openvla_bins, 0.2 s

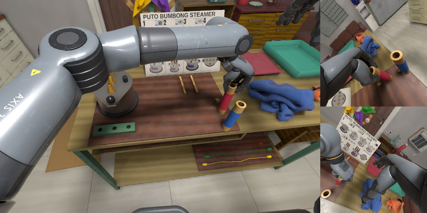R 352 -197 376, 0 64 77, -6 -77 64, 96, tips 17 -13 122, 29 106 123, 6 107 125, -18 107 121. L 264 -66 540, 0 63 78, -100 4 -4, 21, tips 16 -27 123, 25 -62 125, 6 -67 124, -14 -59 121. Camera 1326, 0 -64 -77

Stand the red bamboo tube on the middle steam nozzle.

128 128 128 128 128 128 255 128 128 128 128 128 128 128 128 128 128 128 128 128 128 128 128 128 128 17 128 128 128 128 128 128 128 128 128 128 128 128
